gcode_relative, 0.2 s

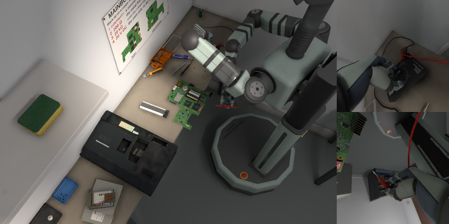R 170 214 824, -32 94 -12, -67 -31 -68, 5, tips 12 29 104, 20 46 105, 5 47 105, -8 35 47. L 498 -14 788, -1 0 -100, -34 94 0, 33, tips 13 -16 104, 20 -62 105, 6 -62 105, -8 -34 55. Base. Camera -184 821 1971, 38 -30 -87, -67 -74 -4

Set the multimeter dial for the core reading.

T1 G91 G1 X0.0 Y0.0 Z0.0 A0.0 B0.0 C0.0 S0.0
T2 G91 G1 X-0.1 Y0.1 Z18.8 A0.0 B0.0 C0.0 S35.1
T2 M100 (thumb) 0.1 -2.2 0.2
